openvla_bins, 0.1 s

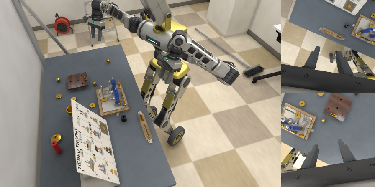R -298 -376 1426, -14 83 54, -81 -41 42, 50. L 114 -73 1020, -23 76 61, -45 -64 62, 42. Base. Camera 1106, -4 -68 -73

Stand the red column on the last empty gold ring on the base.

128 128 128 128 128 128 116 128 128 128 128 128 128 97 128 128 140
